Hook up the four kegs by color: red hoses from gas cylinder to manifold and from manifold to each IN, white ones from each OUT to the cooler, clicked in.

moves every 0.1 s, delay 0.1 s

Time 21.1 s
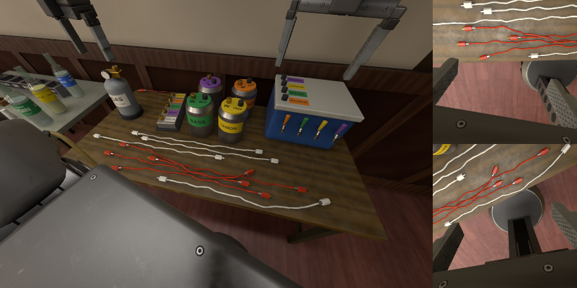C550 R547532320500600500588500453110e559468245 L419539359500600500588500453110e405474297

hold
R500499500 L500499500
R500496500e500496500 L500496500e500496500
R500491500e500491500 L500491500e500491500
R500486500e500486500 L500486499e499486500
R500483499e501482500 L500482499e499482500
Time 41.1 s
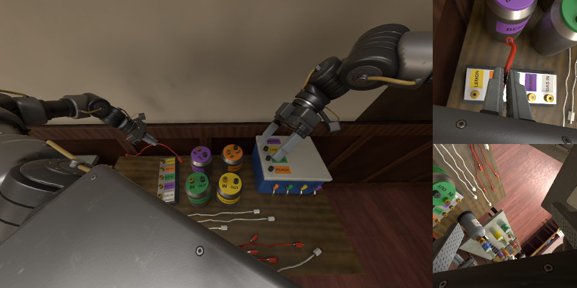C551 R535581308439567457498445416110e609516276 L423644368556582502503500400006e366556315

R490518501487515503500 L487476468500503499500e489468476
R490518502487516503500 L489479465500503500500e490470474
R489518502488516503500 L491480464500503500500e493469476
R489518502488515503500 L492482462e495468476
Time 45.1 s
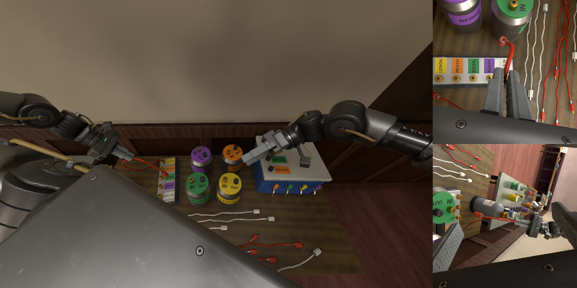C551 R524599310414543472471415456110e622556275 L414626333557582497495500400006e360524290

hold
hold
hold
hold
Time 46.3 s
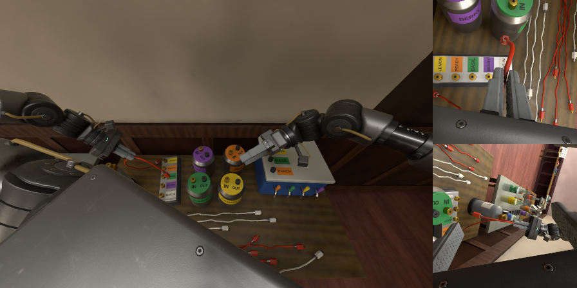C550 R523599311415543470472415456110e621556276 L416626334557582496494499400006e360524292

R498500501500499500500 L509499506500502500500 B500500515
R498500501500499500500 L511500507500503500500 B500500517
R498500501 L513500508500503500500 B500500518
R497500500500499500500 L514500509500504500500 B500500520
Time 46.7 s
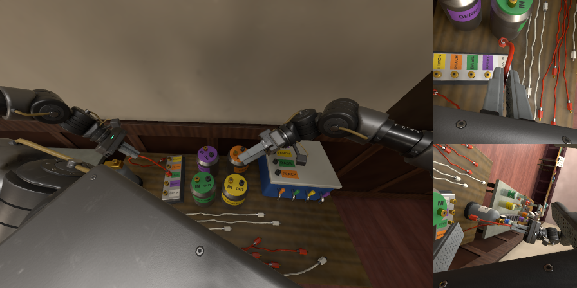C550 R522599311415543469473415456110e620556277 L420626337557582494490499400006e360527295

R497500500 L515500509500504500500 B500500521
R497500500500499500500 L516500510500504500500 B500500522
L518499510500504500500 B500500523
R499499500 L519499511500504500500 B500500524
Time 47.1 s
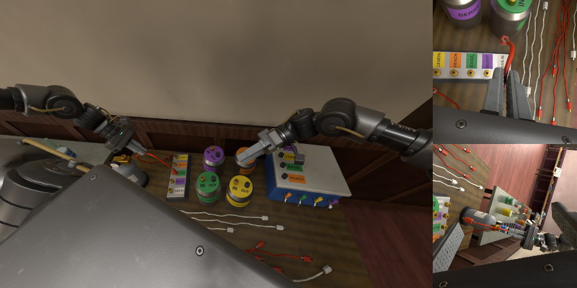C551 R521599311416543468473415455110e619556277 L426626340556582491485499401006e361531300

R499499500 L520500510500504500500 B500500524
L522500510500505500500 B500500525
R499500500 L522500510501505500500 B500500525
R499500500500499500500 L522499511501505500500 B500500525
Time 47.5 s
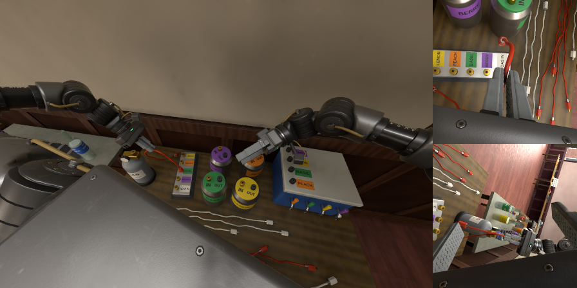C550 R520598311416543468473415455110e619555278 L434626345555582487479499402006e363539307

L523500510500505500500 B500500525
R500500500 L524500510500505500500 B500500525
L524500509500505500500 B500500525
L524499509500505500500 B500500524
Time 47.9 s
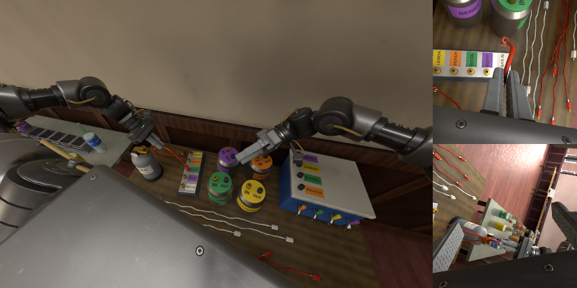C551 R520599312416543467474415455110e618555278 L443626349554582484472500404006e366549314

R501500499 L524499508500505500500 B500500523
R502500499500501500500 L524499508500505500500 B500500522
L522500508500505500500 B500500522
R502500499 L522500507500505500500 B500500521
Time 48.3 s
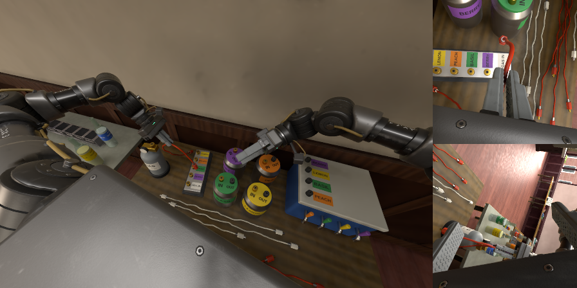C551 R520599311416543468473415455110e618555278 L452626352553582480466500406006e372561322

R502500499 L521500506500504500500 B500500519
R502500499 L521500505500504500500 B500500517
R503500499500501500500 L519499504500504500500 B500500515
R503499499 L518499503500504500500 B500500514
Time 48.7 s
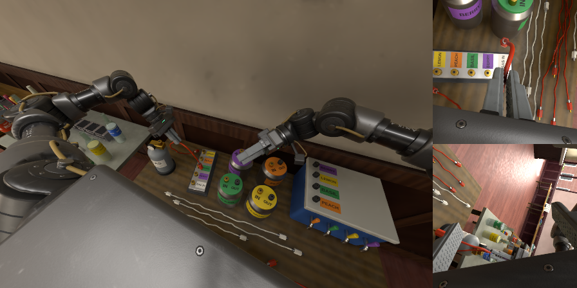C551 R521599311416543468473415455110e619555278 L460626354552582477460500408006e379569329

R504499499500501500500 L516499503500503500500 B500500512
R503500499500501500500 L515500503500503500500 B500500510
R503500499 L512500503500503500500 B500500508
R503500498500501500500 L511500502 B500500506
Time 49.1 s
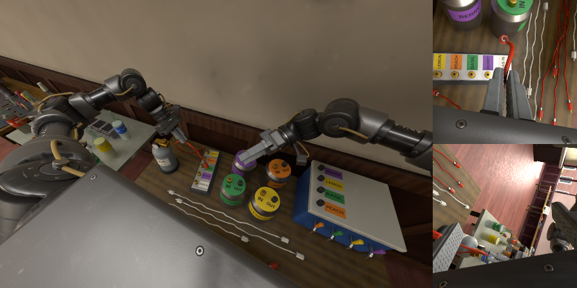C550 R522599311415543469472415456110e620556277 L467626356551582475456500410006e385573334

L509500502500502500500 B500500504
R503500499500501500500 L508499501
R504500499 L506499501
R504500499500501500500 L504500500
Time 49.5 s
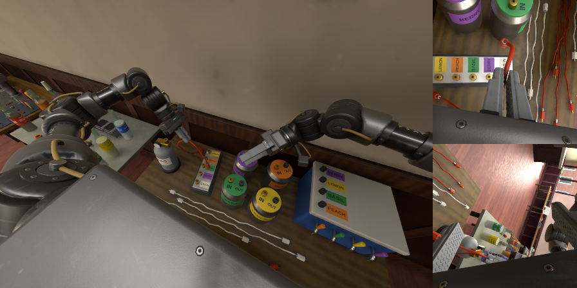C551 R523599311415543470472415456110e621556276 L470626357550582473454500411006e389575337

L502500500500501500500
R501499499 L501500500
hold
hold
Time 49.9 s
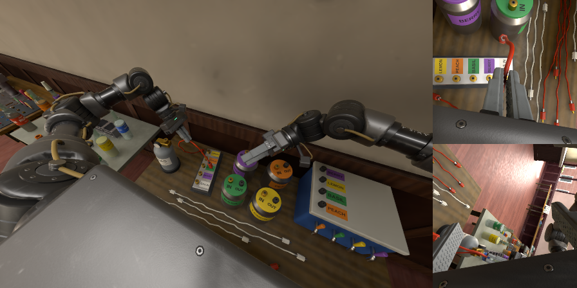C551 R524599310415543471472415456110e622556276 L471626357550582473453500412006e390575337

hold
hold
hold
hold
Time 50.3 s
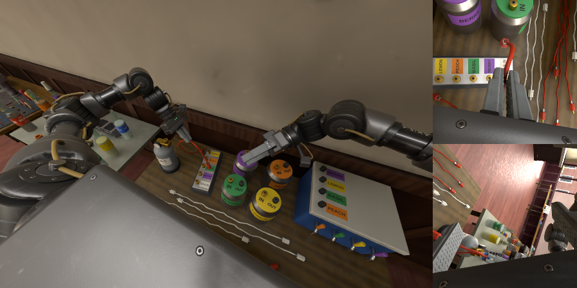C551 R524598310415543471472415456110e622556275 L471626357550582473453500412006e390575337

hold
hold
hold
R500502500497503499460 L499501497500499499500
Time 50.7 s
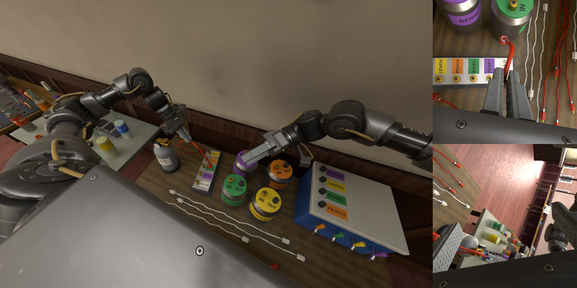C551 R524598310415543471472415456110e622556275 L471626357550582473453500412006e390575337

R499504500494506499460 L497502494501499498500e488494492
R498508501491511498460 L494502489502498496500e478488485
R497510501489514497460 L492502486502497495500
R496511501487515497460 L492502484502496494500
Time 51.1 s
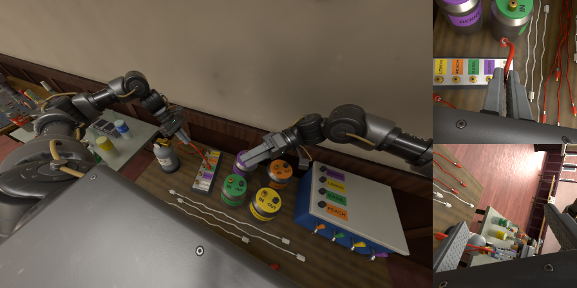C551 R523601311413543476466412467086e623559274 L469627354553581475455503411006e386573334

R496510501486515497460 L492500485502496494500
R497511502486515497473 L492497486502496494500
R497511501487516497500 L492493487501496495500
R497512501487516497500 L494489488501497496500
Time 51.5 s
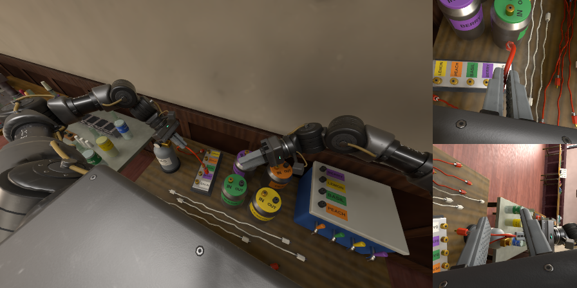C551 R522605312411543486458410492038e626566271 L466627348561577481460509409006e376568326

R497511501487515497500 L496485490501497497500
R497512501486515497500 L497483492500498498500
R497511502486515497500 L497482495
R497511501486515497500 L499482497499499499500
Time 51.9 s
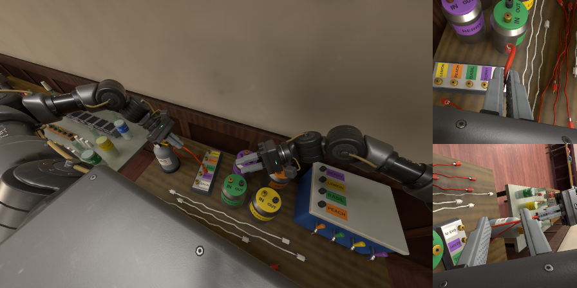C550 R521610312411545497455412518038e627572268 L464621345564575484464511407006e370560320

R497511502487515496500 L500482497499499500500
R497512501487515496500 L502483495498500501500
R497512501487516497500 L504485493497500502500
R497512501487516497500 L508491490496501502500
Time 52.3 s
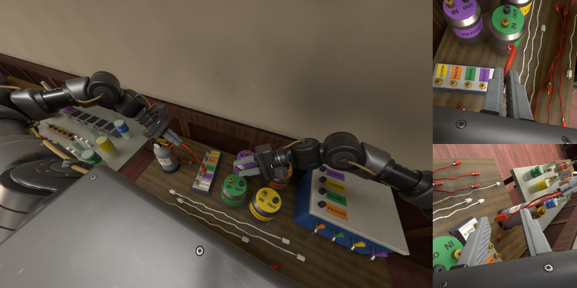C551 R520614313413549505457419540038e627576267 L464615344564575483464509407006e369557319

R497512501487515497500 L511497487496502502500
R497511501487515497500 L512503486496502502500
R497512501486515497500 L511506486496502502500
R496512501486516497500e495502504 L510508486496502502500
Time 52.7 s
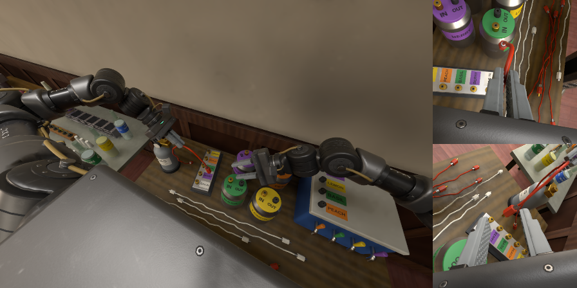C551 R518619313418555515466432565038e626580266 L468614338561576477462503407006e372561322

R496513501487516497500e494502505 L510508486496502502500
R497513501487516497500 L508506489
R497514500487515497500 L505503494
R497514501487515497500 L502501497
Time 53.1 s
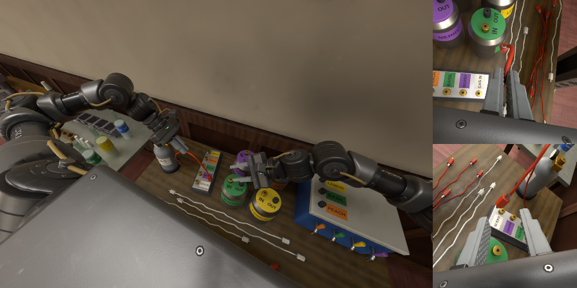C551 R517624314424561522480447582038e624581268 L472616334559576473460498408006e375565326

R496514501487515497500
R495514501487516497500
R495514501487516497500
R495515502487516497500
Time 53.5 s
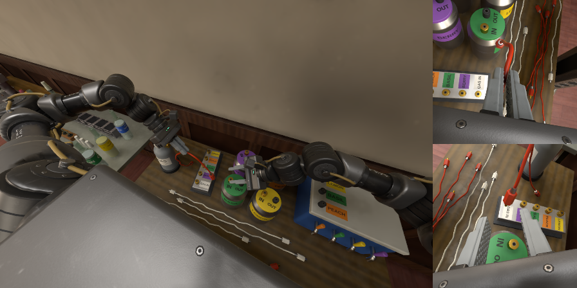C550 R515630314431568525497463593038e620582271 L472617333559576473460498408006e375566326

R494515503487516497500
R493516503487516497500
R493517502487516497500
R492517503487516497500
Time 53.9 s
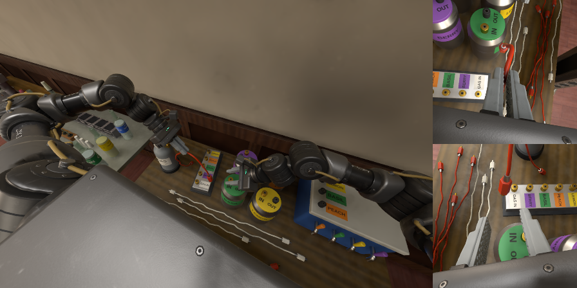C551 R513636315440575527517480596038e614583276 L472617333559576473460498408006e375566326

R491517504487516497500
R491517504487516497500
R491516503488515497500e477497514
R493513502491512497500e481498511
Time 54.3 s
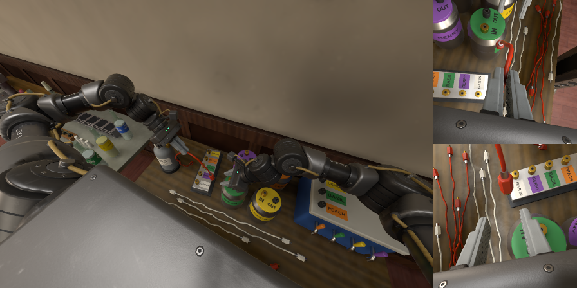C551 R509643317449582524538496593038e605585281 L472617333559576473460498408006e375566326

R495508502494508498500
R498504500497505499500
L501499500
hold
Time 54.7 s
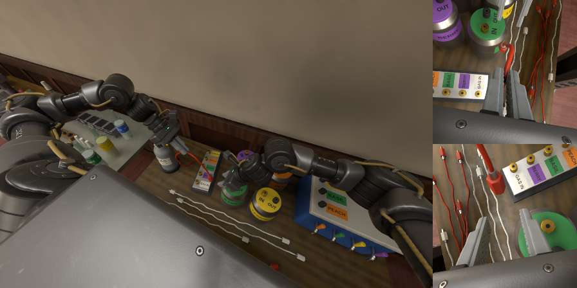C551 R508646317453585523547502588038e599584284 L472617333559576473460498408006e375566326

hold
hold
hold
hold
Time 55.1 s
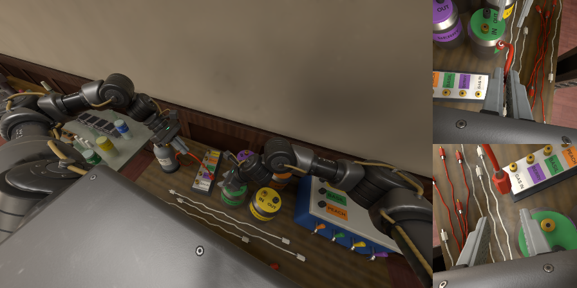C551 R508646317453585523547502588038e599584284 L472616333559576473460498408006e375566326

R499500501
L500500499
hold
L499500500
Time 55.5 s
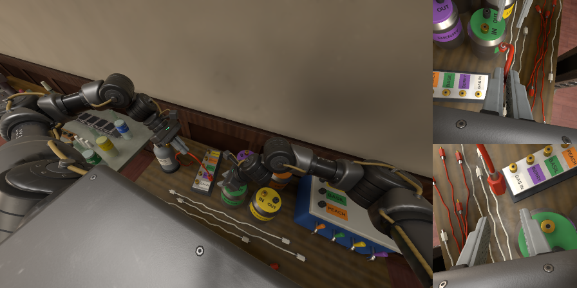C551 R507646318453585524547502588038e599584284 L472616333559576473460498408006e375566326

hold
hold
hold
hold
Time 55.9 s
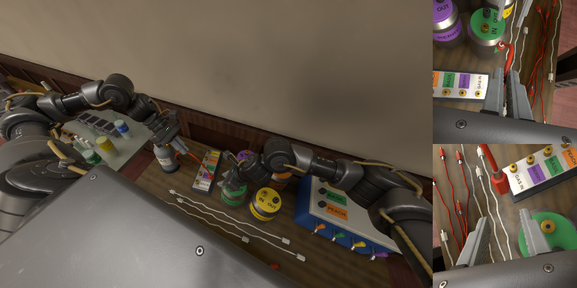C551 R507646318453585524547502588038e599584284 L472617333559576473460498408006e375566326

hold
hold
hold
hold
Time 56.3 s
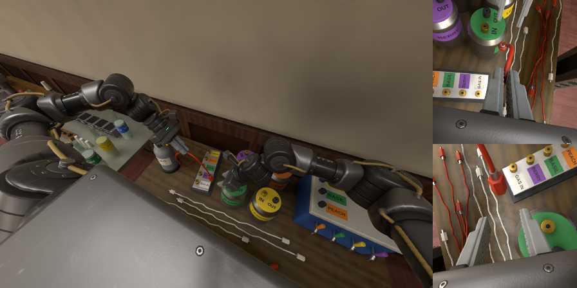C551 R507646318453585524547502588038e599584284 L472617333559576473460498408006e375566326

hold
hold
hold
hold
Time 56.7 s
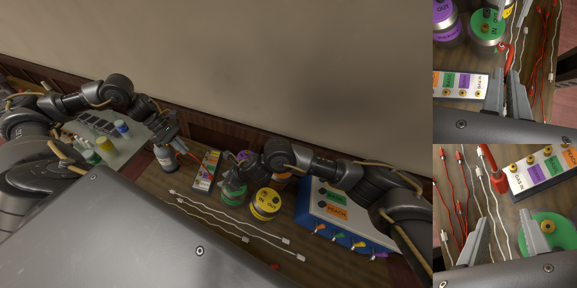C551 R507646318453585524547502588038e599584284 L472617333559576473460498408006e375566326

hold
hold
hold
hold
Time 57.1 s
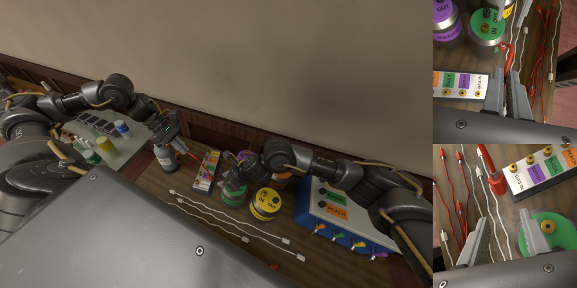C551 R507646318453585524547502588038e599584284 L472617333559576473460498408006e375566326

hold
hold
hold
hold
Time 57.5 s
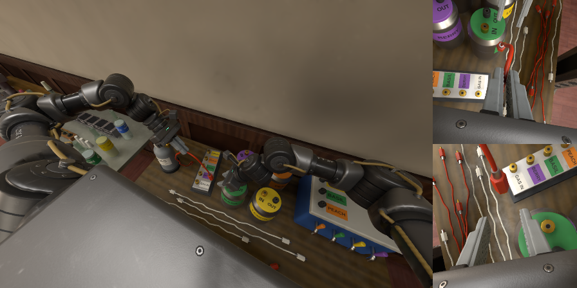C551 R507646318453585524547502588038e599584284 L472617333559576473460498408006e375566326

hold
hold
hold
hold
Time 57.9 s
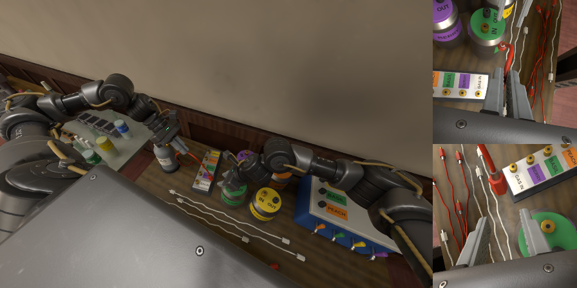C551 R507646318453585524547502588038e599584284 L472617333559576473460498408006e375566326

R492505504500500501500
R483510508501499502500
R476513511
R475512512502500501500
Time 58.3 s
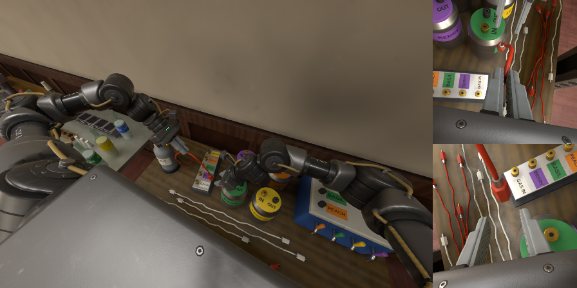C550 R503648320452584524547502588038e596586284 L472616333559576473460498408006e375566326

R478509510
R485506507
R493502504
hold
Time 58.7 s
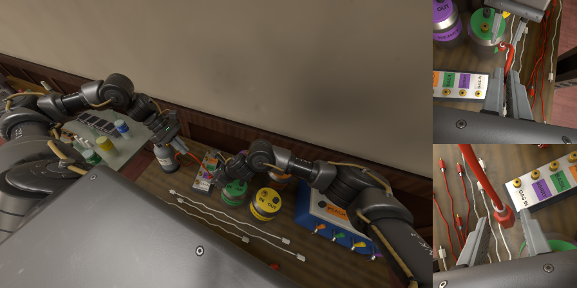C551 R496652324451584525547501588038e588589286 L472617333559576473460498408006e375566326

hold
R500499499500500500463
hold
hold
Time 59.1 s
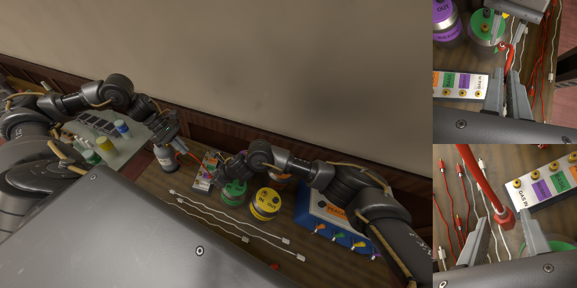C551 R495652324451584525547501588037e587590286 L472617333559576473460498408006e375566326

hold
hold
hold
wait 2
R503507497 L502506497
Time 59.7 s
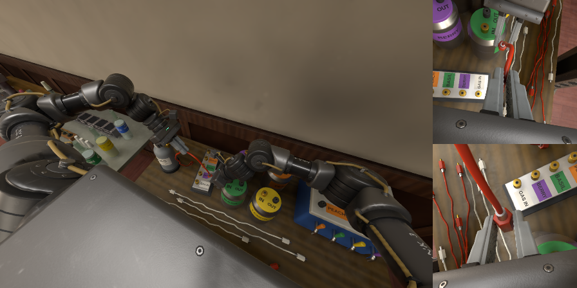C551 R495652324451584525547501588021e587589286 L472617333559576473460498408006e375566326

R505514495 L505513494
R507521492 L507520491
R508522491 L508523491500500500525
R507521491 L507521492
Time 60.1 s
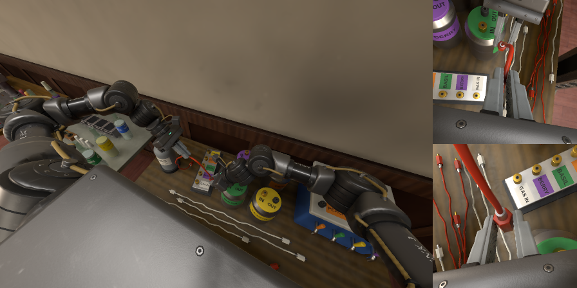C551 R497657322451584525547501588021e589593284 L474622331559576473460498408006e376568326

R505516494 L505516494
R503509497 L502509496
R502503498e502498500 L500503499500501500500
R503498498e504495501 L493497503503503501500
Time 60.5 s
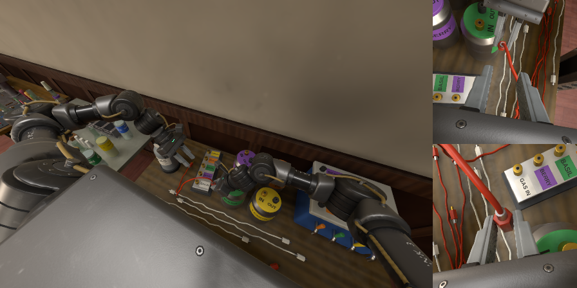C551 R499663319451584525547501588021e591597281 L475628329559576473460498408031e377572326

R507497497 L486495508506505501500
R512495495 L478496513510509501500
R516495493 L474500517514511502500
R517494492 L475508518516512503500
